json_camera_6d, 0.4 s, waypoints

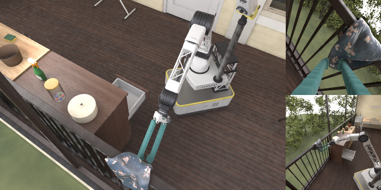R 15 396 1393, -34 93 17, -85 -22 -48, 41. Camera 2296, -2 -55 -83
{"arm": {"position": [0.015, 0.396, 1.393], "rotation": [0.408, 0.310, -0.859, -0.848, -0.219, -0.482], "gripper": 0.041}}

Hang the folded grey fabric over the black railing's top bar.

{"arm": {"position": [0.025, 0.380, 1.395], "rotation": [0.408, 0.310, -0.859, -0.848, -0.219, -0.482], "gripper": 0.081}}
